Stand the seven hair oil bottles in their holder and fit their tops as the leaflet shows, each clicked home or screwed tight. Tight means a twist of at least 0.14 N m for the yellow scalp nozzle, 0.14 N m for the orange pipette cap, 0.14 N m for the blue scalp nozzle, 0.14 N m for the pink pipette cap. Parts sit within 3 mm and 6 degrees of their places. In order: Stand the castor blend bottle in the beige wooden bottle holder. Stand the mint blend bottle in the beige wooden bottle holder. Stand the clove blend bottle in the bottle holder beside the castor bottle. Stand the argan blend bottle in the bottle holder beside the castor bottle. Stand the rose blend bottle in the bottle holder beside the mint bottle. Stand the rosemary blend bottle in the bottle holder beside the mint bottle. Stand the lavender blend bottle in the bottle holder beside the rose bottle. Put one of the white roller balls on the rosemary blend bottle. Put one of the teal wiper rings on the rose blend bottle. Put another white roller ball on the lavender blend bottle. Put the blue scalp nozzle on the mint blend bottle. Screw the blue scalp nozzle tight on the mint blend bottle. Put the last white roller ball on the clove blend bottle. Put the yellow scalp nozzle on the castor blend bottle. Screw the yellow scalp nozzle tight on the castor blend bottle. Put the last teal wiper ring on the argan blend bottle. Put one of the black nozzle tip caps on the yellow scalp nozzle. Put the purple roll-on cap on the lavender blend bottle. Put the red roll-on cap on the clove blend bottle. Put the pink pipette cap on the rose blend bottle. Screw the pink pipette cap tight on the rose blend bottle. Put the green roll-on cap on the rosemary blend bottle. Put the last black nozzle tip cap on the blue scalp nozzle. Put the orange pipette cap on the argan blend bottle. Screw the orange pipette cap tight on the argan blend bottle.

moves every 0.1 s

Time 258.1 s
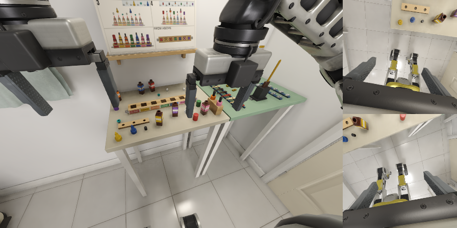C542 R525544300500600500598500522110e591519306 L458534290500600500598500521110e395498261 E488542

hold
B500500496
B500500485
B500500470
R501500500 B500500455
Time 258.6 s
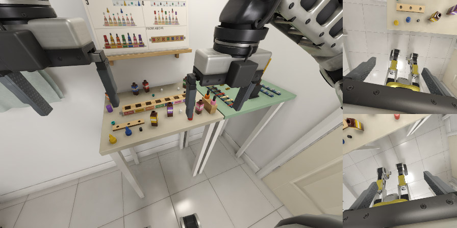C542 R525544300501600500598499522110e591519306 L458534291500600500598500521110e395498261 E488542

L501500500 B500500444
R501500500 B500500436
L501500501 B500500431
B500500430
B500500432
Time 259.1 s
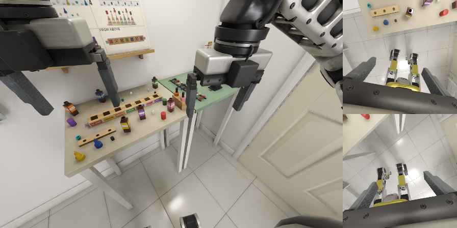C542 R525544300500600500598500522110e589519308 L459534291500600500598500521110e394498259 E488542

B500500437
B500500446
B500500458
L499500499 B500500471
B500500486
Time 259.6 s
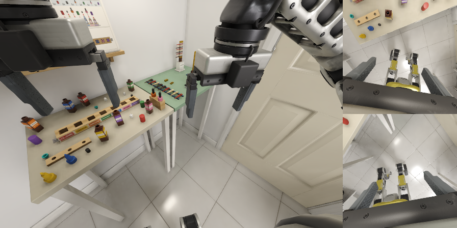C542 R525544300500600500598500522110e591519306 L458534291500600500598500521110e395498261 E488542

R499500500 B505500497
L499500500 B515500501
B529500501
B541500500
B551500500
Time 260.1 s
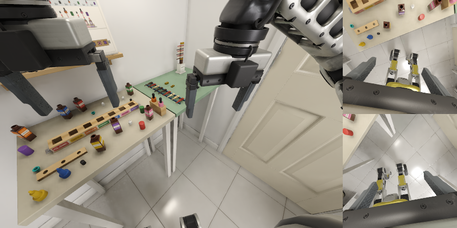C542 R525544300500600500598500522110e592519303 L458534291500600500598500521110e396498259 E488542

B557500500
B560500500
B560500499
B556500499
B549500500
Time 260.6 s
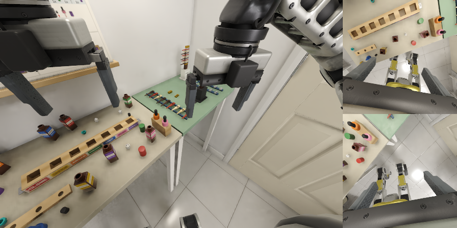C542 R525545300500600500598500522110e592519303 L458534291500600500598500521110e396498258 E488542

B539500501
B528500500
B515500500
B504500503
B499500513
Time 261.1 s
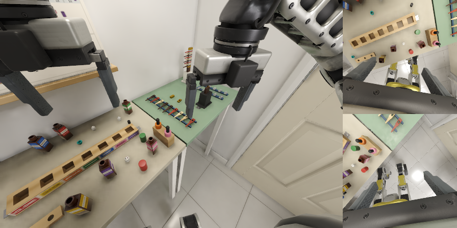C542 R525545300500600500598500522110e591519305 L458534291500600500598500521110e395498262 E488542

B498500527
R499500501 L499500500 B500500540
B501500552
R499500500 L499500500 B501500561
B500500567
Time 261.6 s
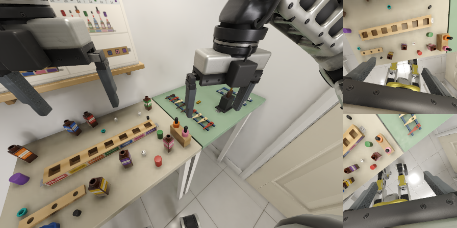C542 R525545300500600500598500522110e593519303 L458534290500600500598500521110e396498264 E488542

B500500571
B500500572
B500500570
B500500564
R500500500 B500500556
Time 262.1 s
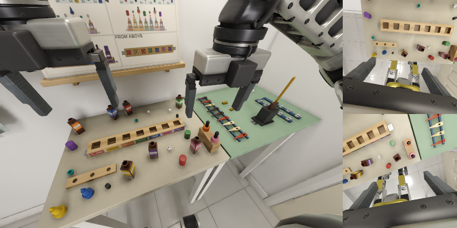C542 R525544300501600500598500522110e591519306 L458534290500600500598500521110e395499261 E488542

B500500547
B500500535
B500500521
R501500500 L501500500
hold
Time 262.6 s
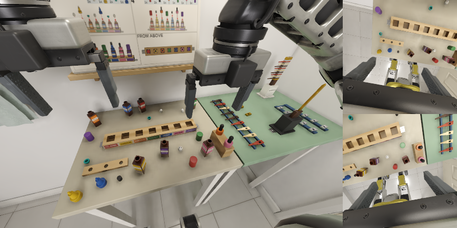C542 R525544300501600500598500522110e591519306 L458534290500600500598500521110e395498261 E488542

hold
hold
hold
E509502
E527507
E544512
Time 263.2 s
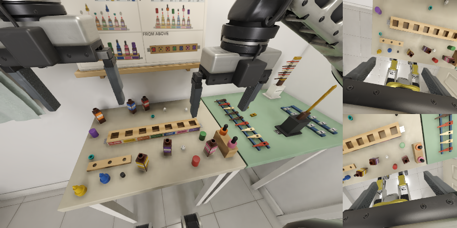C543 R530544299500600500599500516110e596518300 L462534293500600500599500515110e397498268 E492543

E546512
hold
hold
hold
hold
hold
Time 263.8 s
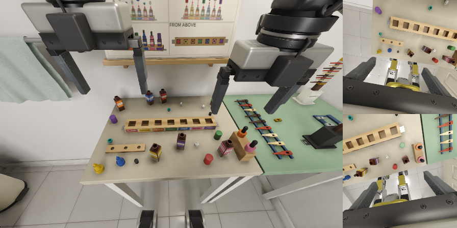C545 R539543295500600500600500502110e605518287 L472533298500600500600500501110e404497282 E500545

hold
hold
R510504503500500500460e511499490 L504511498500503500460
R522508506500500500460e521501480 L509523497500507500460
R535512509500500500460e529499468 L514535496500510500460
R542514512500500500471e532500461 L517544495500512500471
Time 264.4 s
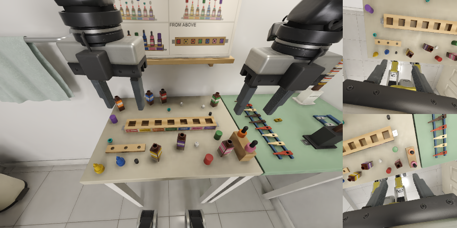C545 R550548298500600499600500502046e613518279 L476545297500600500599500490045e405501285 E500545

R546515513e528507462 L518548494500513500500
R547516513 L519548494500513500500
R546517513 L519547494500514500500
R544516512 L517545494500513500500
R535512509 L514537495500510499500
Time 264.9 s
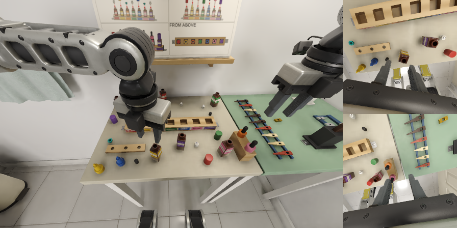C545 R575556305499600499600501502042e625524260 L486571294499600500594501466042e413512295 E500545

R525508507 L510526496500507499500
R513504504 L505513498500504500500
hold
hold
hold
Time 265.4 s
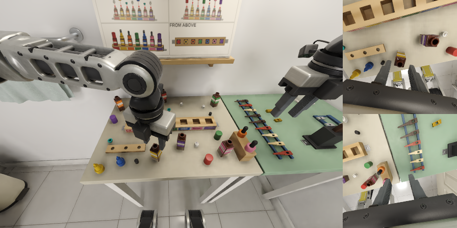C545 R580558307500600499600500502042e627526256 L488576293500600500592500461042e417516297 E500545

hold
L500511500500501500500
L500522499
L500525499500501499500
L500522500e500508501
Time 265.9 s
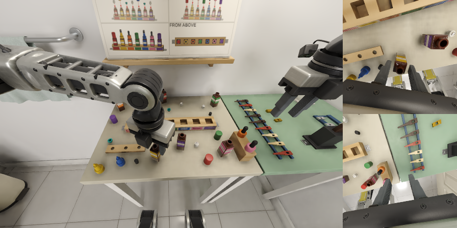C545 R580558307500600500600500502042e627525257 L488585293500600500591500460042e417520298 E500545

L500514500e501505501
Le501501500
Re500497499
L500500500500500500460
L500500500500500500460
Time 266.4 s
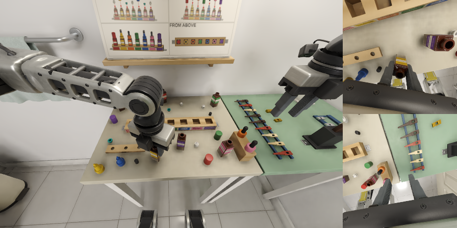C545 R580558307500600500600500502042e627525256 L488587293500600500591500460028e417520298 E500545

L500500500500500500472
hold
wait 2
L498492503499503500500
L496483508499508501500
L490481521499519501500
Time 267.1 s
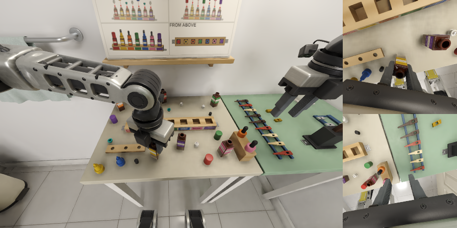C545 R580558307500600500600500502042e627525256 L487583295500600499589500454027e416519297 E500545

L484483534498531502500
L481487541498537502500
L481492542499540501500
L481496542501540499500
L482498541502539498500
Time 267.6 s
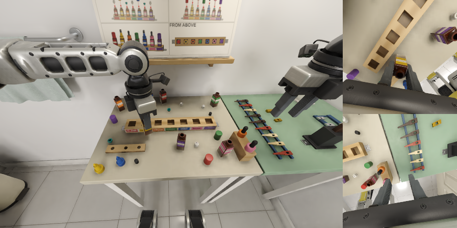C545 R580558307500600500600500502042e627525256 L477577316498600498541499409027e410520295 E500545

L486499533501532498500
L491499523501522498500
L496500512501512499500
L499500503
hold
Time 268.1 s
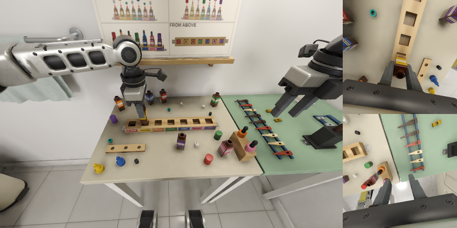C545 R580558307500600500600500502042e627525256 L472577327500600500506500400027e408522294 E500545

hold
L500505500e498500499
L500511500e500501500
L500514499
L501513499
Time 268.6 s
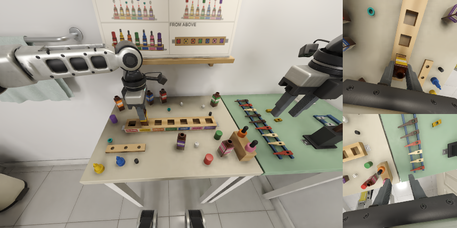C545 R580558307500600500600500502042e627525256 L473581326500600500506500400027e408523294 E500545

L500513500
L500511500
L500506500
L500502500
hold
hold
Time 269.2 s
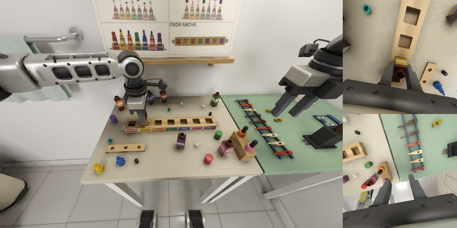C545 R580557307500600500600500502042e627525256 L473585326500600500506500400027e408525294 E500545

L500501500500500500515
hold
hold
hold
L500493500
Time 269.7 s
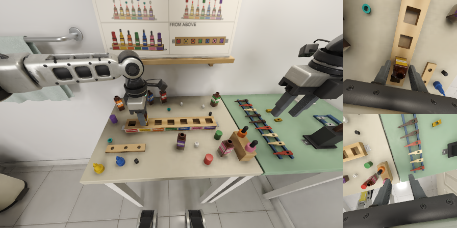C545 R580558307500600500600500502042e627525256 L473586326500600500506500400042e408525294 E500545

L500482500
L500472499501494494500
L499466496502482484500
L498465497505474475500
L497469500510470470500e453503460
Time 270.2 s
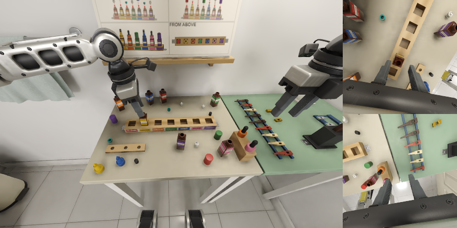C545 R580558307500600500600500502042e627525256 L472570325521598507529501404042e398523287 E500545

L496482513512472470500
L495498532513479474500
L495514545512483480500
L495524547510484487500
L495529546508485491500
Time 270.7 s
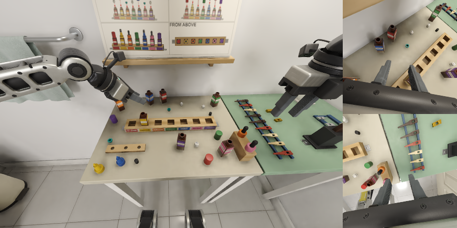C545 R580558307500600500600500502042e627525256 L469571342549576543566500425042e386532274 E500545

L495530545508486492500
L495527540507488494500e509516509
L496521531506490496500e508511508
L498514519504494498500
L500506508502497499500
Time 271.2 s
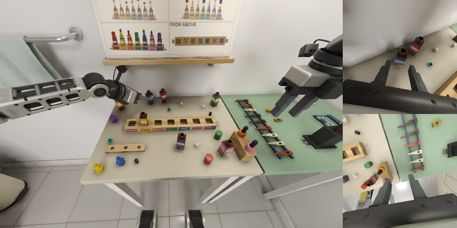C545 R580558307500600500600500502042e627525256 L467583361547565560579499439042e390539278 E500545

hold
L500500500
hold
L502501503
L508503509500499500500
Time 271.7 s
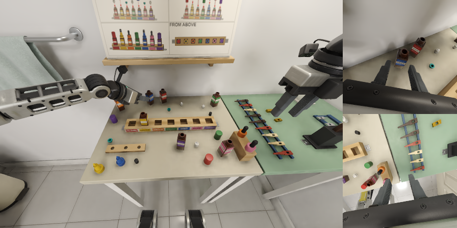C545 R580557307500600500600500502042e627525256 L467584362546564561580500440042e390540279 E500545

L512504513500498500500
L512504513
L508503510
hold
L500500501
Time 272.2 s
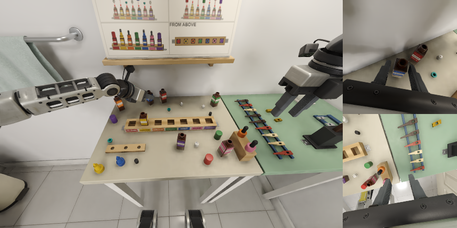C545 R580558307500600500600500502042e627525256 L472586367545564562581500441042e395542284 E500545

L500500500500500500460
L500500500500500500460
L500500500500500500469
hold
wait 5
L501495493500498500500
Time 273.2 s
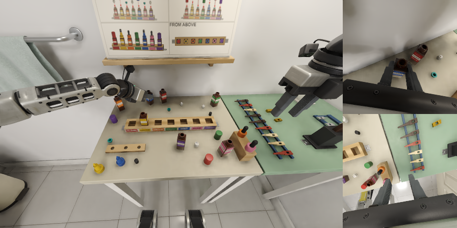C545 R580558307500600500600500502042e627525256 L472585367545564562581500442027e395542284 E500545

L505491485499496501500
L516490478498492502500
L527491473498488502500
L533491471498485501500
L533490472499484500500
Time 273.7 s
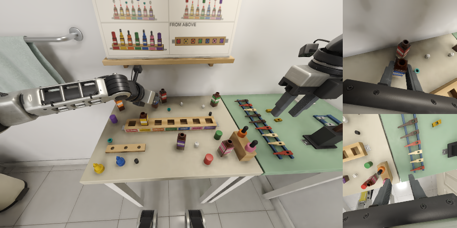C545 R580558307500600500600500502042e627525256 L482581355532567567590500457027e400543287 E500545

L533489473502483499500e534504522
L534490473503482499500e543504524
L534492472503482499500e551505523
L533494471502483500500
L533496471501485500500
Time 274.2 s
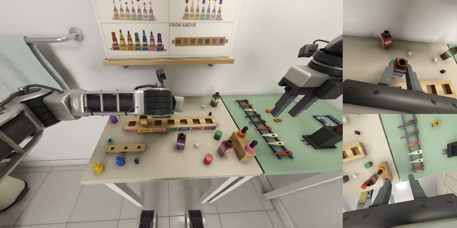C545 R580558307500600500600500502042e627525256 L501576340509564577599500489027e424546300 E500545

L531499472500486500500
L524500477499489500500
L517500483499493500500
L508500491
hold
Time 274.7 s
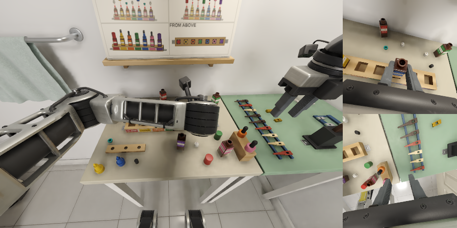C545 R580558307500600500600500502042e627525256 L513576329496564577600500506027e445549302 E500545

L500500500500500500500
hold
L500501500
L500506500
L500511500
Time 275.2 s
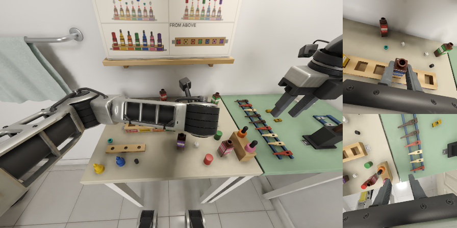C545 R580558307500600500600500502042e627525256 L513577329496564576600500506027e445550302 E500545

L500513500e499504499
L500513500e499504499
L500514500e500504499
L500512500
L500506499
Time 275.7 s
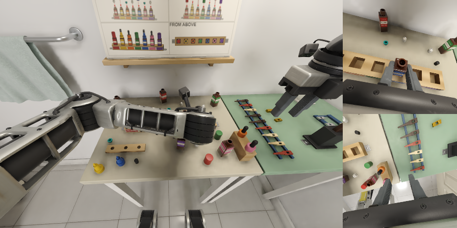C545 R580557307500600500600500502042e627525256 L513584329495564577600500506027e445552301 E500545

hold
hold
L500501500499500500515
hold
hold
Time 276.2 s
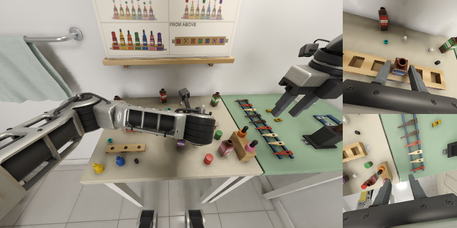C545 R580557307500600500600500502042e627525256 L513584329495565576600500506042e445552301 E500545

hold
L500494497
L501485491
L499477491501501500490
L494473496e496484504
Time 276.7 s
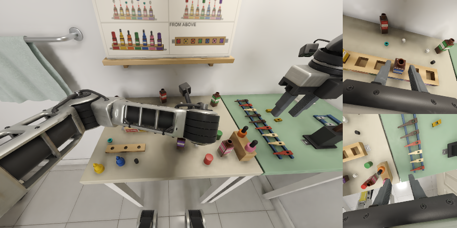C545 R580558307500600500600500502042e627525256 L513577326496564577600500505033e445550302 E500545

L488477508501502500500e484473506
L482486523502504500500e472477503
L477494535502507500500e460487498
L475498541501510500500e454495493
L475501543500512500500e454501489
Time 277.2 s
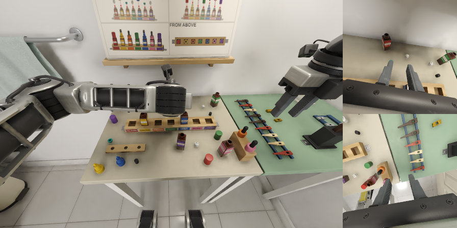C545 R580558307500600500600500502042e627525256 L501572342506562578600500492032e429542302 E500545

L476504543500514500500e455501486
L476506543500514500500
L477508542499512500500
L480510536498508500500
L485510528498504500500
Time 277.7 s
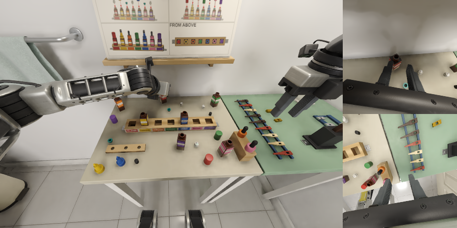C545 R580558307500600500600500502042e627525256 L489576364521564574596500472032e411542295 E500545

L491508517499502500500
L496504507
hold
hold
L503502505
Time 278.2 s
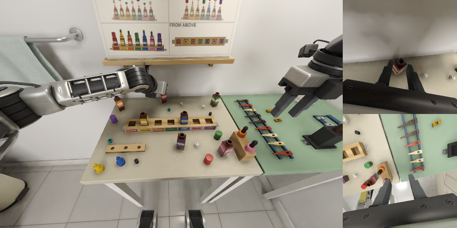C545 R580558307500600500600500502042e627525256 L487577367522564573596500471032e410542294 E500545

L505504511500499501500
L506504513
L504503512
L502502507
hold
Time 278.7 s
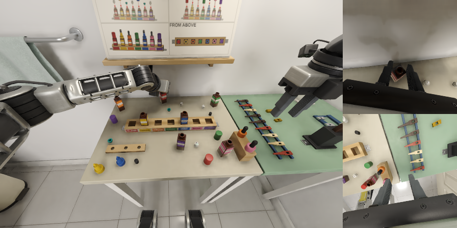C545 R580558307500600500600500502042e627525256 L489579373521565573596500472032e415543297 E500545

hold
L500499500500500499468
L500500500e498495500
Le500496501
L500500500
hold
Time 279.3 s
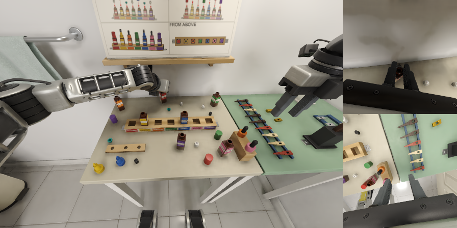C545 R580557307500600500600500502042e627525256 L489579373522564573596500472017e415542297 E500545

hold
L495496490499500501500
L489492480497501501500
L481489471496505501500
L474489465497510501500
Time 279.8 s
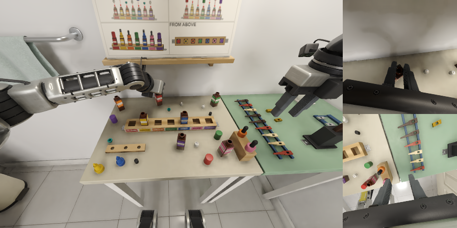C545 R580558307500600500600500502042e627525256 L483575363524568569594500467017e408540293 E500545

L470489462500514500500
L470488461502516499500
L471488460502516499500e456490456
L472489460502516499500e461487453
L474493458502514498500
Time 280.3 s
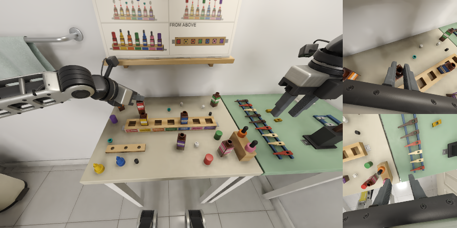C545 R580558307500600500600500502042e627525256 L467570341544565562581500442017e384535271 E500545

L477495458501511499500
L483497465500508500500
L489499475500505500500
L494500487
hold
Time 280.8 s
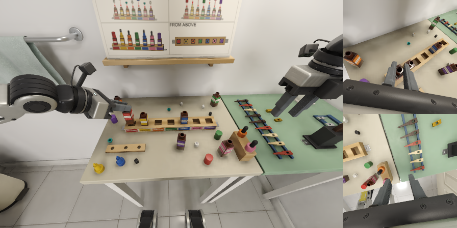C545 R580558307500600500600500502042e627525256 L461569327551565557575500434017e375533253 E500545

hold
hold
L500506500
L500512500
L500514500
L500513500
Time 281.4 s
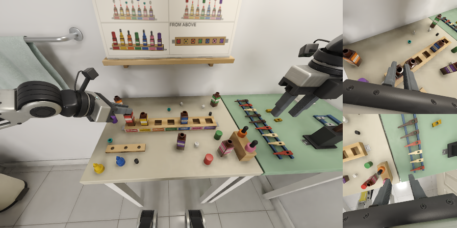C545 R580558307500600500600500502042e627525256 L461573327551564558575500434017e375534253 E500545

L500513499
L500511499
L500507499
hold
hold
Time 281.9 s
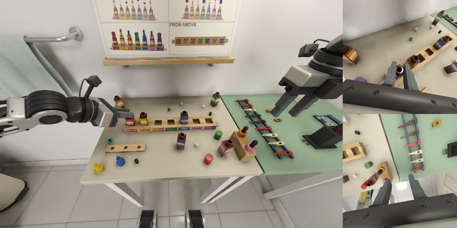C545 R580558307500600500600500502042e627525256 L461577327551564558575500434017e375536253 E500545

L500500500500500500515
hold
hold
hold
L499499500499500500510
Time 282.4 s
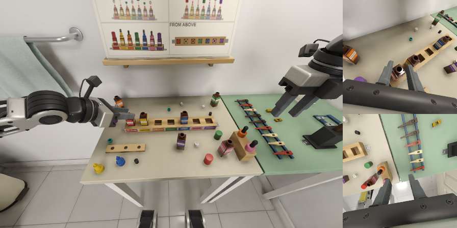C545 R580558307500600500600500502042e627525256 L461577327551564557575500434041e375536253 E500545

L493492499498501501500
L486486500497502504500
L476488510491505509500
L467493523486508514500
L468497533486507514500
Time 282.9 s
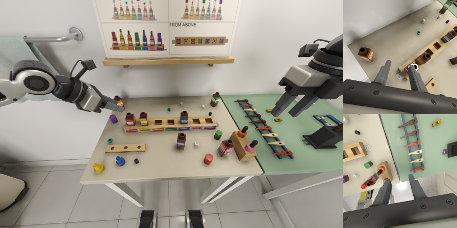C545 R580558307500600500600500502042e627525256 L448572333544580542569500428042e375532255 E500545

L472501537488504513500e516493537
L475505540489502512500e520493540
L478508540490501512500e524495541
Re500500499 L483508533492500510500e522496533
L488506523495499507500
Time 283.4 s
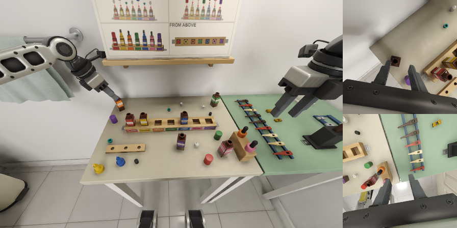C545 R580558307500600500600500502042e627524256 L436575353528593524566499425042e386529275 E500545

L494503512498499504500
hold
hold
L499500500
L499501500
